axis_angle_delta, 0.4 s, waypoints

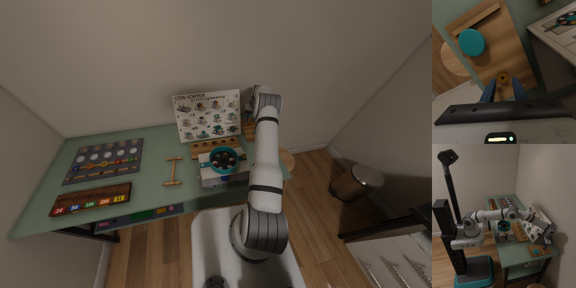R 754 -222 53, 0 0 -100, 31 95 0, 35. Base. Camera -1 139 748, 63 -9 -77, -14 -99 0

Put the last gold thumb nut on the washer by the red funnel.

position: -0.1 -0.1 -2.4
base: 0.0 0.0 0.0
